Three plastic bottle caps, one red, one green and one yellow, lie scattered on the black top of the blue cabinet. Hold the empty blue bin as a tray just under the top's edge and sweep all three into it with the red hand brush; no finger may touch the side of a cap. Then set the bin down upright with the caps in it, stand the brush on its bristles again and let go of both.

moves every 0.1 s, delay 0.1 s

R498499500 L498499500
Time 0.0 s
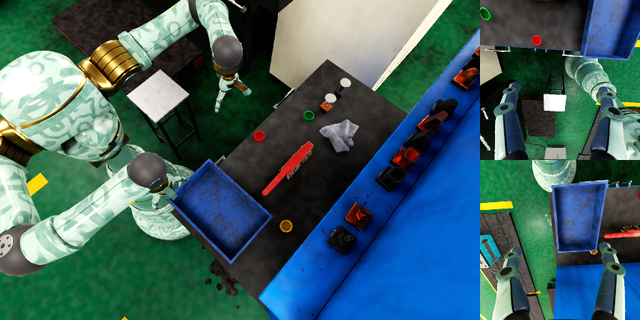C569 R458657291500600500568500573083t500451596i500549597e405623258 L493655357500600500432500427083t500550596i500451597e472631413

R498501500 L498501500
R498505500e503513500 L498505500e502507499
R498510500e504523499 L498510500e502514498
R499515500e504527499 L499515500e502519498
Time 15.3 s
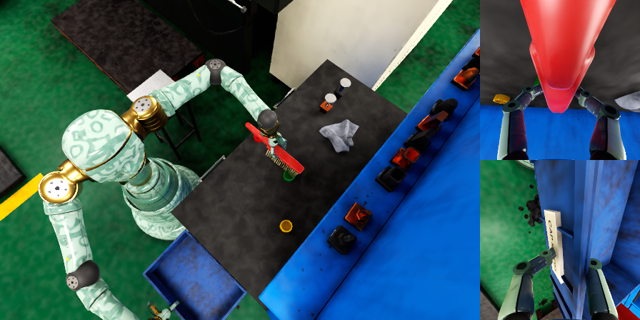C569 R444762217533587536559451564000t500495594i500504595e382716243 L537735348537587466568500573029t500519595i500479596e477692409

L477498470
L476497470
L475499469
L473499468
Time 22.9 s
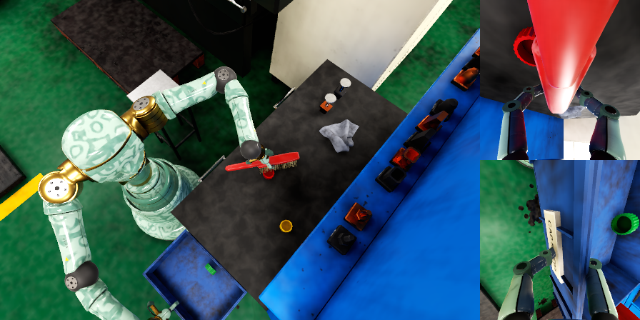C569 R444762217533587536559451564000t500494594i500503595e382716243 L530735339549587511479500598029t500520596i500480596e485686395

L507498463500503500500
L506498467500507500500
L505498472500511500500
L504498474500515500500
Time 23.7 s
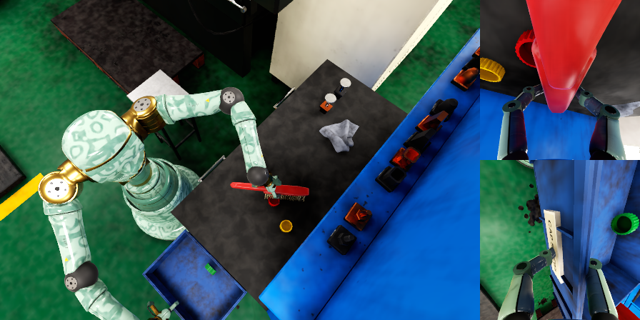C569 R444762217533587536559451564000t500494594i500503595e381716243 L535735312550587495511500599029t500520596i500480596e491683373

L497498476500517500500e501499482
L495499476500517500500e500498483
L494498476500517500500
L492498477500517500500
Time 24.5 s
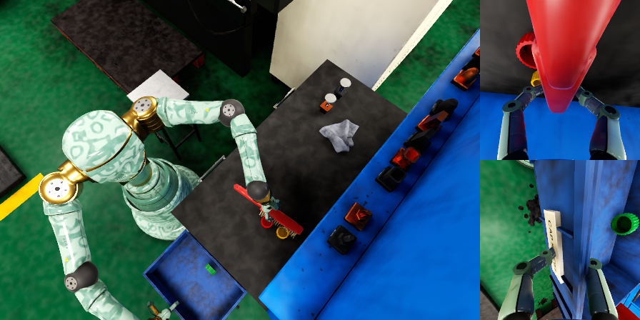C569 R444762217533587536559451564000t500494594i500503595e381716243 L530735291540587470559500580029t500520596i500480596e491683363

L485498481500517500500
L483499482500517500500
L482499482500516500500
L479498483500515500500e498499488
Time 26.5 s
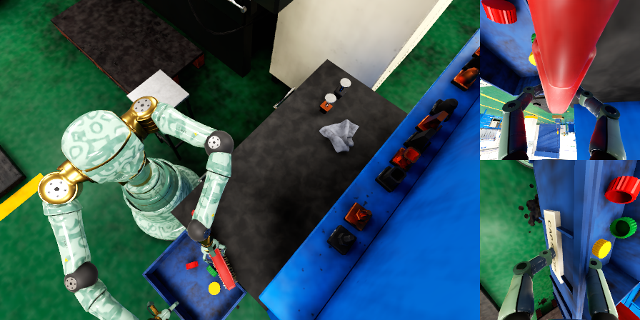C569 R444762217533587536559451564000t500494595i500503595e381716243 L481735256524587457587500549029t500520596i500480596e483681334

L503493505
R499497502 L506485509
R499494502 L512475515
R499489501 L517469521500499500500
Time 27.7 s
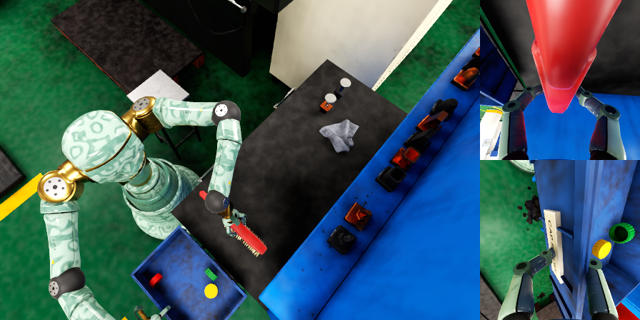C569 R444733220533587536559451564000t500494595i500503595e377706239 L502721281539587470561500579029t500520596i500480596e489673357

R513493537 L520499526500481500500
R515497542e502504501 L519499525500482500500e501499510
R515499544e504503502 L520499525500482500500e499499510
R515499544 L520499526500482500500e501501510
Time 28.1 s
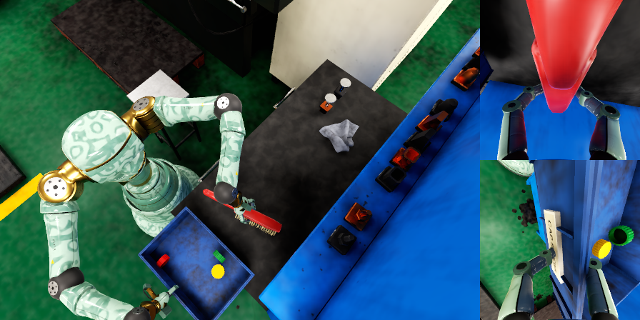C569 R450732235533587536559451564000t500494595i500503595e376707239 L510721290546587480540500592029t500520596i500480596e489673361

R515500544 L520499526500482500500e501502509
R515499543501501500500 L521499526500481500500e501503508
R515499543 L520499525500481500500e501503506
R515499543 L520499525500482499500e500501507
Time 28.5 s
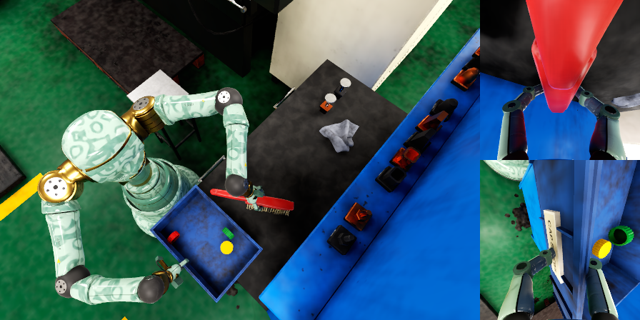C569 R457732253533587536560451564000t500494595i500503595e380709240 L519721302549587493513500599029t500520596i500480596e490674366

R515499543 L520498526500482499500
R515500542 L520498526500481500500
R512501536 L520499525500482500500
R509504528 L520499525500482500500
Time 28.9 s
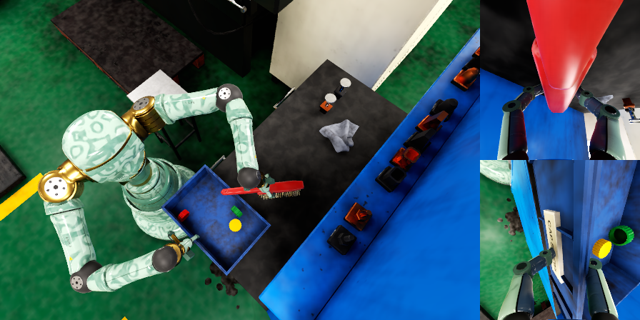C569 R463732272533587536560451564000t500494595i500503595e388711243 L529721313549587507485500599029t500520596i500480596e490674370

R505507517 L519498525500482500500
R501510507 L519498524500482500500
R499508502 L519498524500482499500
R498505500500500499500 L520499525500481499500e501500494
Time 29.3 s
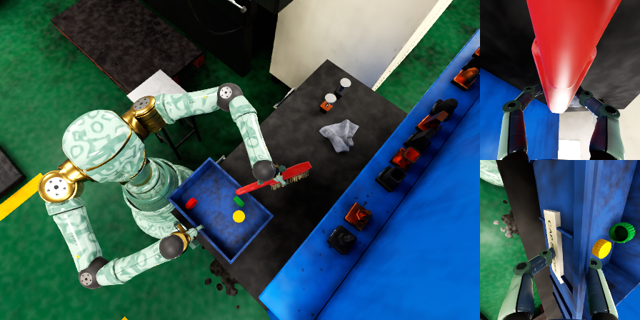C569 R466736278533587536560451564000t500494595i500503595e392713245 L538721324545587520459500591029t500520596i500480596e490676372

L520499526500481500500
L519498524500482500500
L517503522500484500500
L514508518500487499500t500469484
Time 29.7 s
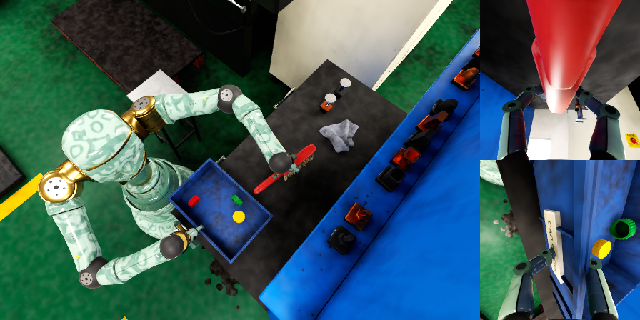C569 R466737278533587535560452564000t500494595i500503595e392714246 L548723336537587533433500575029t500520596i500480596e490678371

L509516512500492499500
L503523506500496500500
L499523502
L498518500
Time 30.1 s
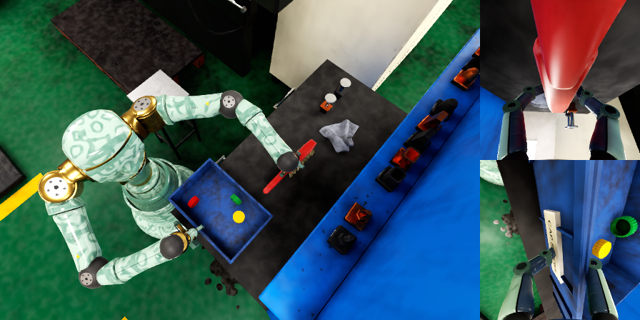C569 R466737278533587535560452564000t500494595i500503595e392714246 L551732340534587536427500569029t500521596i500480596e491683369

L498511500
L498505500
hold
Li500540466
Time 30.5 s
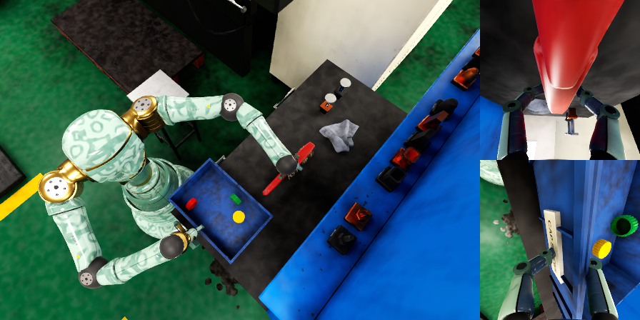C569 R466737278533587535560452564000t500494595i500503595e392714245 L551736340534587536428500569029t500521596i500481596e492684369

R499499500
hold
R499499500500500500500t500523484i500468462 L498499500t500475489i500535477
Rt500509496i500485490 Lt500491498i500515496
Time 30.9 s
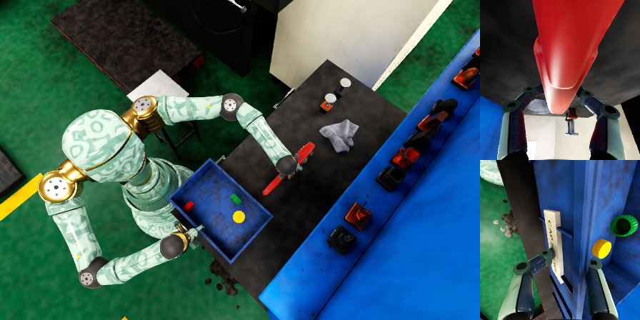C569 R466738278533588535560452564000t500494595i500503595e392714246 L551736340534587536428500569029t500521596i500480596e492684368

Rt500499500i500501500 Lt500501500i500499500
Rt500498500i500503500 Lt500503500i500497500
Rt500496500i500504500 Lt500504500i500496500
Rt500485500i500516500 Lt500510500i500490500
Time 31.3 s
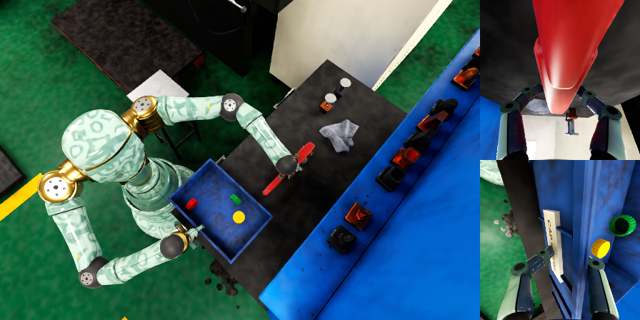C569 R466737278533588535560452564005t500490595i500507595e392714246 L551736340534587536428500569036t500524596i500477596e492684368

Rt500484500i500516501 Lt500508500
Rt500491500i500512501 Li500494500
Lt500501500
Rt500501501
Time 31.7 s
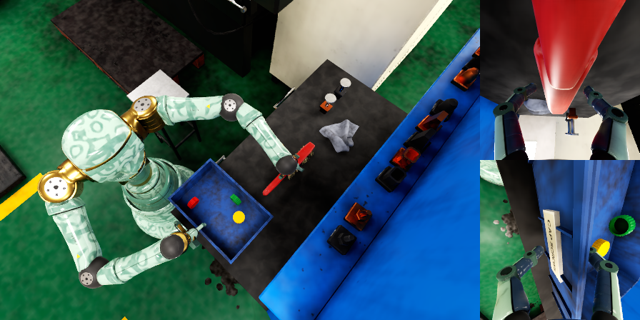C569 R466737278533588535560452564033t500477596i500521596e392714246 L551736340534587536428500569052t500532596i500469596e492684368

R498499500 L498498501
R498494500 L498493501
R498488500 L498487500
R499479500 L496476497
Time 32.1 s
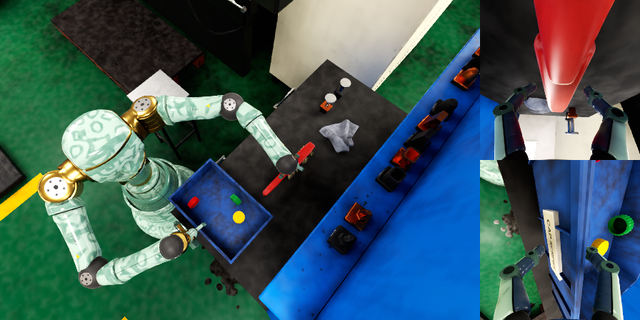C569 R466735278533588535560452564033t500477597i500522596e392713245 L551733340534587536428500569052t500532596i500469596e491683369

R499471500 L493465494
R496466500 L489459491e497480494
R492463500 L487459489
R488462498 L489468491
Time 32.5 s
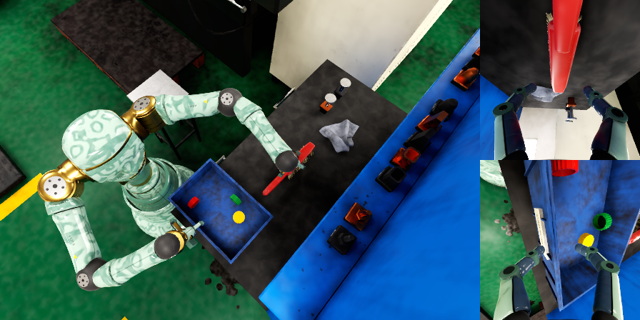C569 R465723278533588535560452564033t500477597i500522596e394708244 L548719337534587535428500569052t500532596i500469596e491678369

R486463498 L492479493
R487471498 L495489497
R491482499 L497495500
R495491500
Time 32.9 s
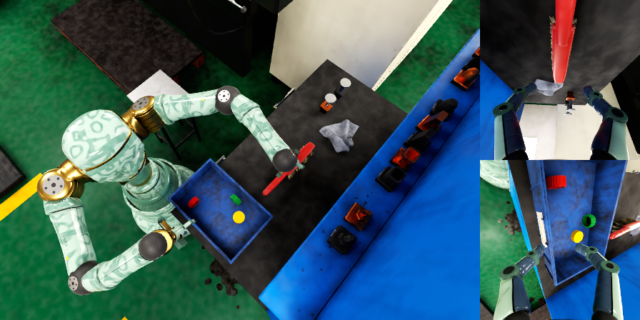C569 R460710277533588535560452564033t500477597i500522596e393701243 L546712334534587536428500569052t500532596i500469596e489673368

hold
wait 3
L498499500
L497499499
hold
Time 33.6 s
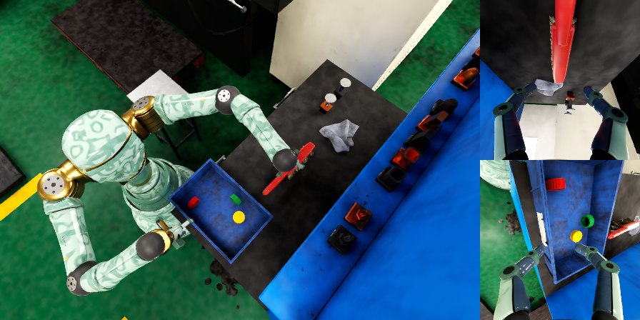C569 R460709277533588535560452564033t500477597i500522596e393700242 L546712334534587536428500569052t500532596i500469596e489673368

hold
hold
hold
hold
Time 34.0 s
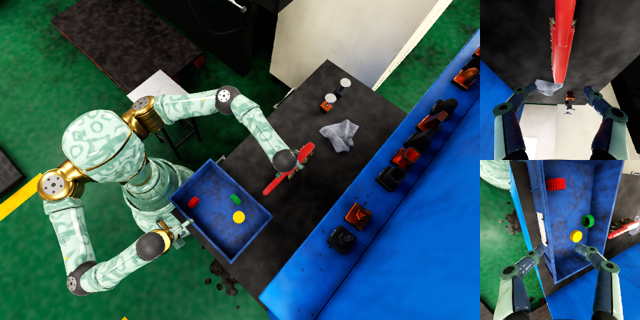C569 R460709277533588535560452564033t500477597i500522596e393700242 L545712334534587536428500569052t500532596i500469596e489673368

hold
hold
hold
hold
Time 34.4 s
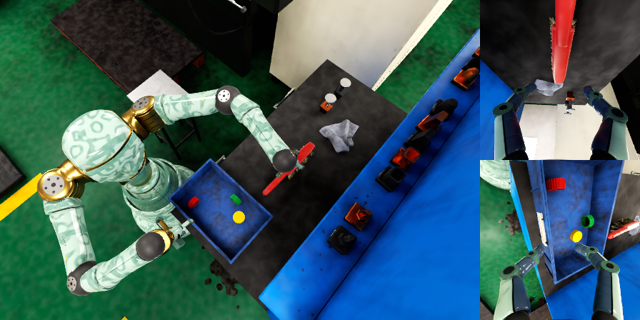C569 R460709277533588535560452564033t500477597i500522596e393700242 L545712334534587536428500569052t500532596i500469596e489673368

done
